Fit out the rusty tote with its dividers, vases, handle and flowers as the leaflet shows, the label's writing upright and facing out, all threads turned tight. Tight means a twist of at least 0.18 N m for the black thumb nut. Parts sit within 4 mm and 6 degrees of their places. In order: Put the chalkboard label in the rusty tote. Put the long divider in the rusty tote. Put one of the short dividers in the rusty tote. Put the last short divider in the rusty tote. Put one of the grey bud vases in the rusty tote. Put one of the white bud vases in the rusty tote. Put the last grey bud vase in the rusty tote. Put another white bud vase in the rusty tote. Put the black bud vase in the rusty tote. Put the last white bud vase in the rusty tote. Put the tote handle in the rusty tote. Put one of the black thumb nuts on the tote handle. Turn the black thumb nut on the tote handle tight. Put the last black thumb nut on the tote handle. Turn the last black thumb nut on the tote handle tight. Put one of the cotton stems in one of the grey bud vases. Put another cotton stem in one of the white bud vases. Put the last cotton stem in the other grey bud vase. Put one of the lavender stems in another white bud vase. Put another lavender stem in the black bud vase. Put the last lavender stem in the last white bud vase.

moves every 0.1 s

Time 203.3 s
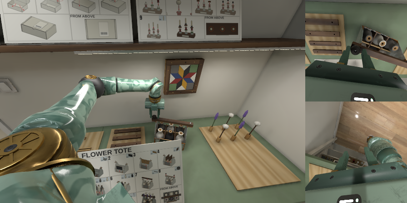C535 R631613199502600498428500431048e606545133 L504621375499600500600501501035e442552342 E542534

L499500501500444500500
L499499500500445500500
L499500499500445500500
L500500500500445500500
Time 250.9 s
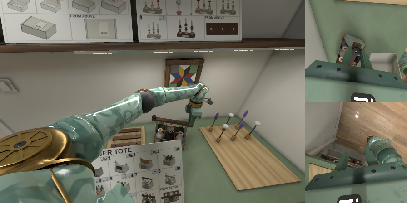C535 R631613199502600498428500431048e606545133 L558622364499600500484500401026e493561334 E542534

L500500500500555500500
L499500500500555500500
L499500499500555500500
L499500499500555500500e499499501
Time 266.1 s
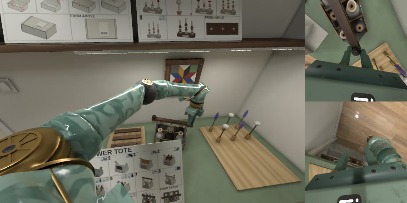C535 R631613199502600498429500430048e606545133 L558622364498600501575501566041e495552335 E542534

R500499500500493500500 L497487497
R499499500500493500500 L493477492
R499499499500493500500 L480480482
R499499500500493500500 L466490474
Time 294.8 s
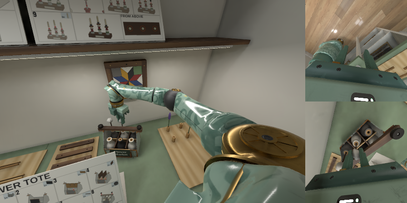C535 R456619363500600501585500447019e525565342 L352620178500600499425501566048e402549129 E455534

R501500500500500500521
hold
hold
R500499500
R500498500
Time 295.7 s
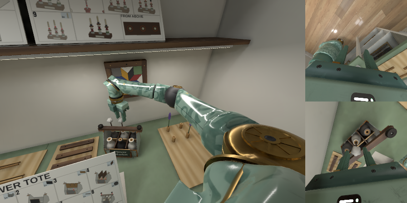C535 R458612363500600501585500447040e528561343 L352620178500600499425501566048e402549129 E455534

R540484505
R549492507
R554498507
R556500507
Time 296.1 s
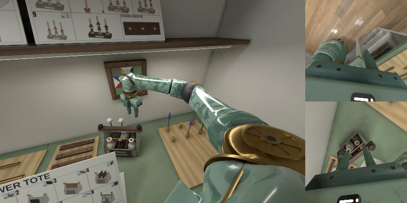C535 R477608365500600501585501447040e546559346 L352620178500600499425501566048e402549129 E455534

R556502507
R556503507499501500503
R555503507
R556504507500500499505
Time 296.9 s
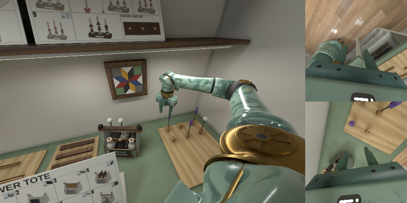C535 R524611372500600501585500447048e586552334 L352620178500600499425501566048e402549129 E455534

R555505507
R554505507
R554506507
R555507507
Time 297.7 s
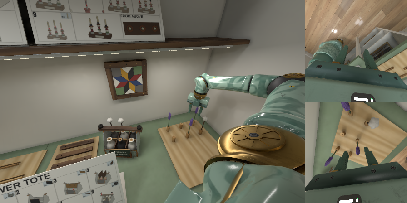C535 R571617378499600500584500446048e605541318 L352620178500600499425501566048e402549129 E455534

R549510506
R543511506
R530510504
R518507502
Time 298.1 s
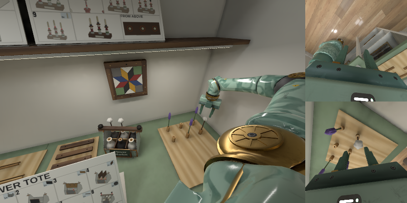C535 R589622380500600500584500446048e606539316 L352620178500600499425501566048e402549129 E455534

R508504501
R503502501
R501501500
hold
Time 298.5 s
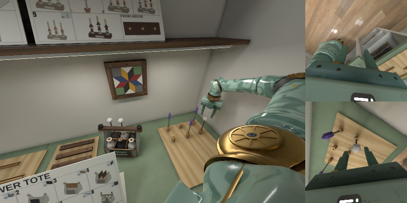C535 R591623381500600500584500446048e606540316 L352620178500600499425501566048e402549129 E455534

hold
hold
R500509499500501500500
R500518499499501500500
R500521499
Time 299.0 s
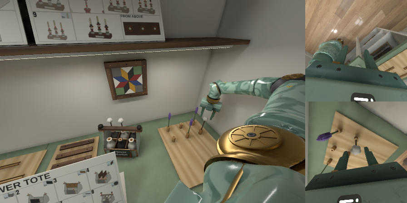C535 R591627381500600499584499445048e605541317 L352620178500600499425501566048e402549129 E455534

R500518499
R500512500
R500507500
R500504500
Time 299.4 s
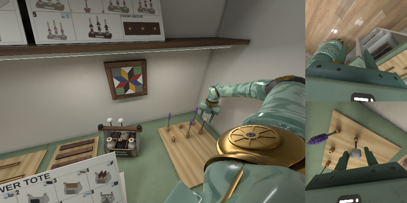C535 R591633380500600499584499445048e604543319 L352620178500600499425501566048e402549129 E455534

hold
hold
R500500500500500500472
hold
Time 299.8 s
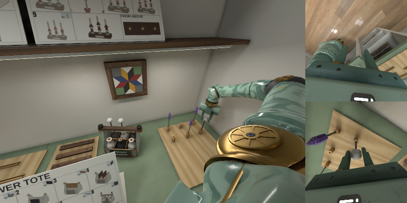C535 R591633381500600499584499445028e604543319 L352620178500600499425501566048e402549129 E455534

hold
hold
hold
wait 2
R500500499500500500497
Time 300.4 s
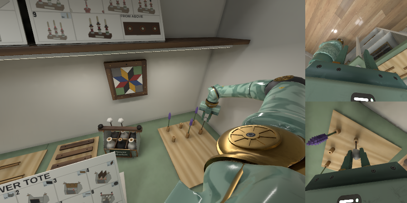C535 R591633381500600499584499446022e604543319 L352620178500600499425501566048e402549129 E455534

hold
hold
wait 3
R501500500
hold
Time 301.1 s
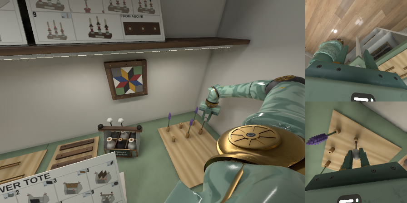C535 R591633380500600499584499446021e604543319 L352620178500600499425501566048e402549129 E455534

hold
hold
R500489499500500500497
R500477499
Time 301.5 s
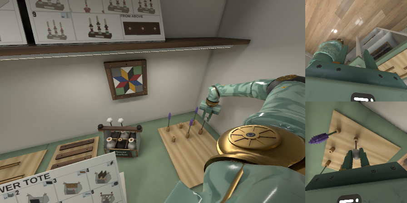C535 R591630380500600499584499446020e604542318 L352619178500600499425501566048e402549129 E455534

R501468500e507493491
R498465501
R487466508
R473471515
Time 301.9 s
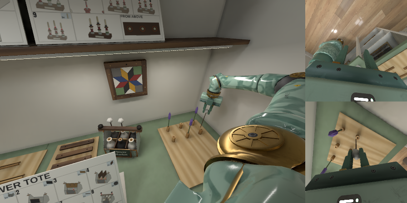C535 R587616383500600499584500446020e606539316 L352620178500600499425501566048e402549129 E455534

R460478516
R451484510500499500500
R447489499500499500497
R446492490
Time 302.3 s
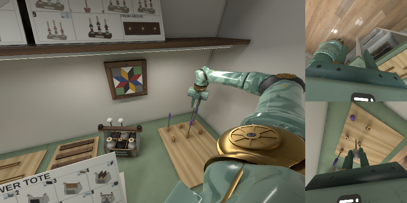C535 R570610385501600499584499446019e601542322 L352620178500600499425501566048e402549129 E455534

R446495485
R446496484
R446496484
R447495485
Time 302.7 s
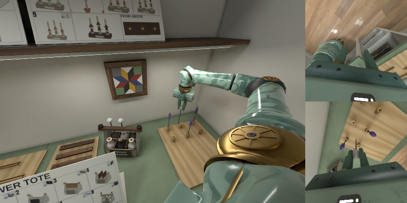C535 R546608379501600500584499446019e596547327 L352620178500600499425501566048e402549129 E455534

R446494488
R445493490
R445491494e464514522
R445490497499499500500
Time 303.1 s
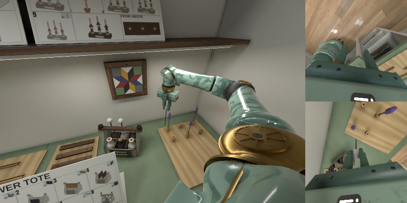C535 R520604375501600500584499446019e583554336 L352620178500600499425501566048e402549129 E455534

R445490499
R445491499500499501500
R446490499
R446490498
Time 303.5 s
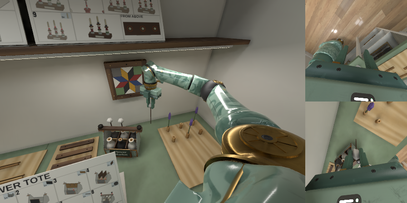C535 R496600374501600499585499447019e563557344 L352620178500600499425501566048e402549129 E455534

R446491493500499500500
R448492487
R457494480
R468496476501500501500e477495501
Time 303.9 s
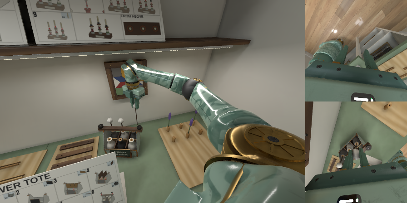C535 R478597369501600499585498448019e544556346 L352620178500600499425501566048e402549129 E455534

R482497480e490497500
R493498487
R499500493
R500500496
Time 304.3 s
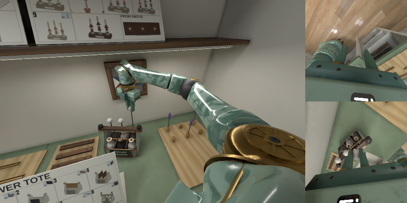C535 R472597363500600500585500448019e541555346 L352620178500600499425501566048e402549129 E455534

hold
hold
hold
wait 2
R500505499
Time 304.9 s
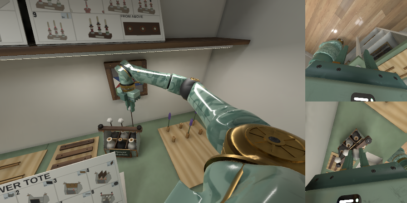C535 R472597362500600500585500448019e542555346 L352620178500600499425501566048e402549129 E455534

R500510499
R500512499500501500500
R500512499
R500510499
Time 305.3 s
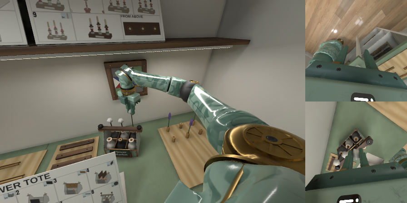C535 R472602362500600500585499447019e542558346 L352620178500600499425501566048e402549129 E455534

R500509499
R500507500
R500507500
R500511500
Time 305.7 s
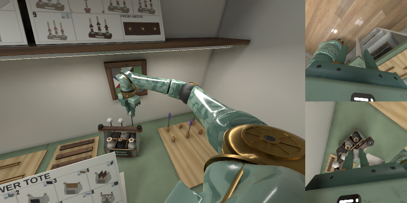C535 R472606362500600500585500447019e542560345 L352620178500600499425501566048e402549129 E455534

R501516499
R501519500
R501520500
R500520500
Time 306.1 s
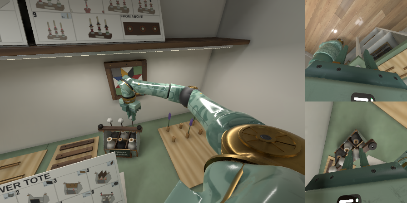C535 R472614362501600500585499447019e542564345 L352620178500600499425501566048e402549129 E455534

R500519499
R500514499
R501509500
R501505500
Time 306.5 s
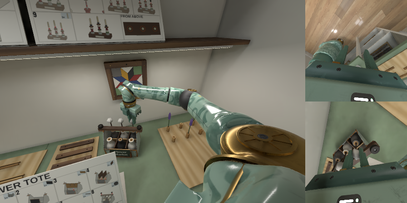C535 R472620362500600500585500447019e542567344 L352620178500600499425501566048e402549129 E455534

hold
hold
R500502500
hold
hold
R500500500
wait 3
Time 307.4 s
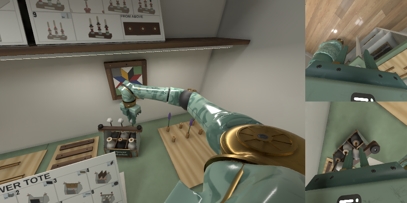C535 R472620362500600500585499447019e542567344 L352620178500600499425501566048e402549129 E455534

R501500500500500500521
hold
hold
hold
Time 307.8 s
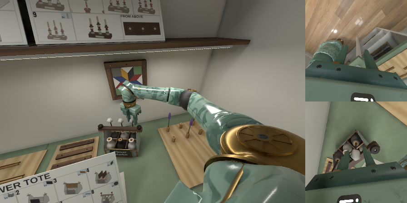C535 R472620362501600500585499447040e542567344 L352620178500600499425501566048e402549129 E455534

R500498500
R500489500
R501478500
R511473503500499500500
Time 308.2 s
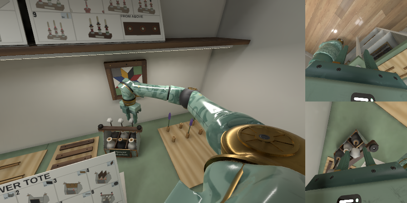C535 R472615362500600500585500447040e542564344 L352620178500600499425501566048e402549129 E455534

R523475508500497500500
R537485515500495500500
R547497519500494500500
R551505521500494500500
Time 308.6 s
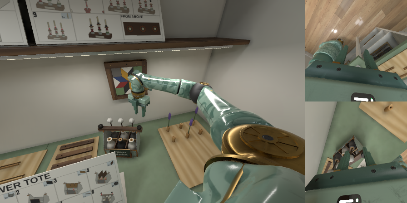C535 R487609368500600500588500453040e555559345 L352620178500600499425501566048e402549129 E455534

R551507521500494500500
R551508520500495499500
R551509520500495499500
R551510521500494500500
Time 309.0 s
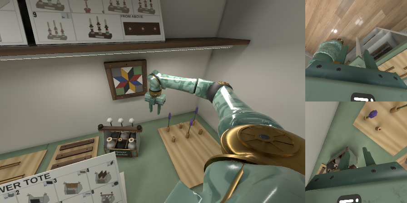C535 R508612377501600500592499460040e571557341 L352620178500600499425501566048e402549129 E455534

R551510520500494500500
R546509518500495500500
R539508516500496500500
R527506511501497499500
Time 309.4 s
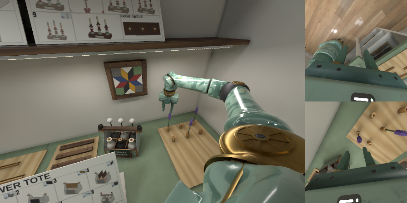C535 R528617385500600499595500468040e581555337 L352620178500600499425501566048e402549129 E455534

R515503506501498499500
R508501502
R504500501
hold
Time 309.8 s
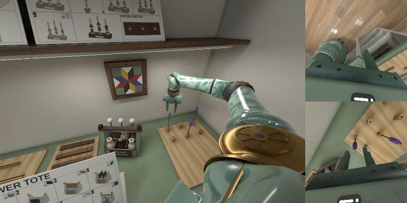C535 R533618387501600500595499469040e583554336 L352620178500600499425501566048e402549129 E455534

R500500500
hold
hold
R498509500
R496518501499499500500
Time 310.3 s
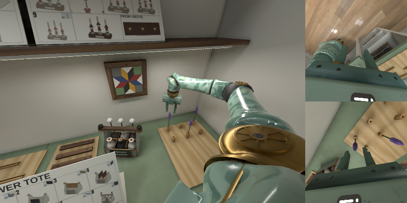C535 R532620387501600500595499469040e583555336 L352620178500600499425501566048e402549129 E455534

R497522501
R499522501500500500500
R500520500
R501517500
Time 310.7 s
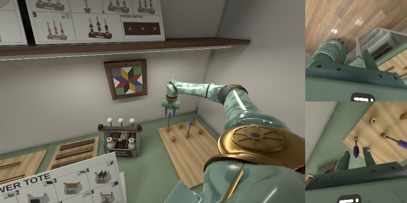C535 R531629387501600499595499470040e580558337 L352620178500600499425501566048e402549129 E455534

R501512500
R500507500
R500503500
hold
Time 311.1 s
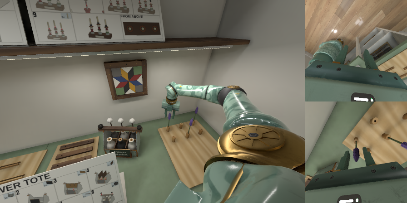C535 R531632387501600499595499470040e580559337 L352620178500600499425501566048e402549129 E455534

hold
R500500500500500500471
hold
hold
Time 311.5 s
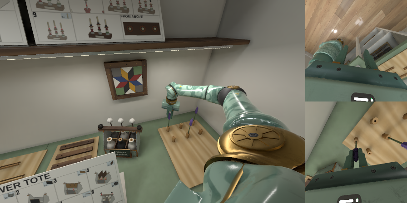C535 R531633387501600499595499470014e580560337 L352620178500600499425501566048e402549129 E455534

hold
hold
R501500500500500500495
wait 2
R500500499
hold
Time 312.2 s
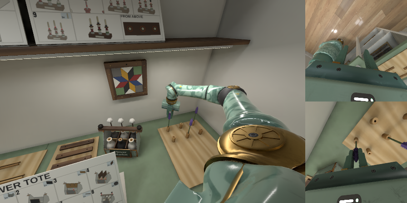C535 R532633387501600499595499470014e580559337 L352620178500600499425501566048e402549129 E455534

R500498500
R500489500
R500478500
R500470500
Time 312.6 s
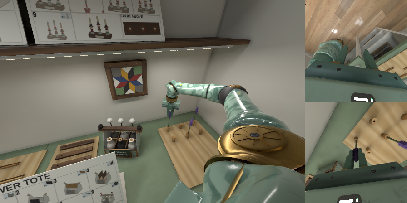C535 R531628387501600499595499470014e581558337 L352620178500600499425501566048e402549129 E455534

R501467497
R502470485
R502474471
R497480459
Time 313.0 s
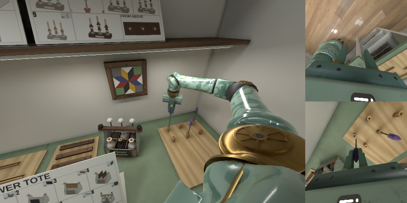C535 R532615381501600500595499470014e586553334 L352620178500600499425501566048e402549129 E455534

R489485452
R480488452
R472489456
R465489460
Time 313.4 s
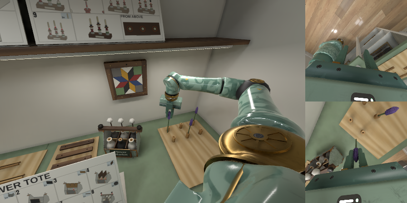C535 R524609362501600500595499470014e590551332 L352620178500600499425501566048e402549129 E455534

R460489463
R457490466499499501500
R455491470
R453491473
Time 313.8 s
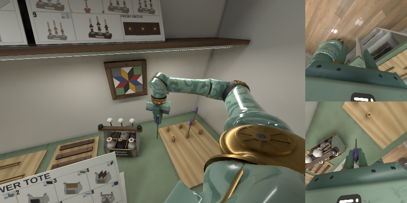C535 R507605347501600500596499471014e578555339 L352620178500600499425501566048e402549129 E455534

R452491476
R450491479
R449491482
R449492485
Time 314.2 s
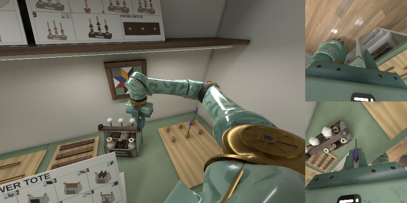C535 R488602339501600499596499471014e556558345 L352620178500600499425501566048e402549129 E455534

R449492488
R448492492
R447492498
R447493505
